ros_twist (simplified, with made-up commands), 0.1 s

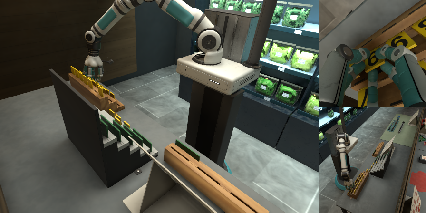R 438 -522 71, 14 0 -99, 99 0 14, 27, tips 0 -21 147, 20 -7 147, 13 18 147, -13 18 147, -21 -7 147. Base. Camera 925 573 627, -58 -61 -55, -74 68 3

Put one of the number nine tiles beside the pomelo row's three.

twist: {linear: {x: 0.000, y: 0.000, z: 0.000}, angular: {x: 0.00, y: 0.00, z: 0.00}}
gripper: {position: 0.017}
thumb: {thumb_x: 0.000, thumb_y: 0.027, thumb_z: -0.009}
index: {index_x: -0.021, index_y: 0.007, index_z: -0.008}
middle: {middle_x: -0.022, middle_y: -0.025, middle_z: -0.009}
ring: {ring_x: 0.014, ring_y: -0.017, ring_z: -0.009}
little: {little_x: 0.026, little_y: 0.007, little_z: -0.008}
cmd_vel: {linear: {x: 0.000, y: 0.000}, angular: {z: 0.00}}
